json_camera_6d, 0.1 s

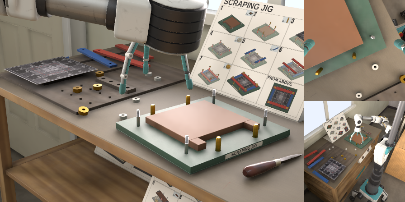R 2 -50 1224, 0 94 35, -95 -11 30, 175, tips 0 -96 200, 83 48 200, -83 48 200. Base. Camera 508, 0 -93 -36
{"arm": {"position": [0.002, -0.050, 1.224], "rotation": [-0.320, 0.335, -0.886, -0.947, -0.115, 0.299], "gripper": 0.175, "thumb": [0.000, -0.096, 0.200], "index": [0.083, 0.048, 0.200], "middle": [-0.083, 0.048, 0.200]}, "base": [0.000, 0.000, 0.000]}

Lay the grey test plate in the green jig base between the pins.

{"arm": {"position": [0.002, -0.055, 1.223], "rotation": [-0.320, 0.335, -0.886, -0.947, -0.115, 0.299], "gripper": 0.167, "thumb": [0.000, -0.088, 0.200], "index": [0.076, 0.044, 0.200], "middle": [-0.076, 0.044, 0.200]}, "base": [0.000, 0.000, 0.000]}
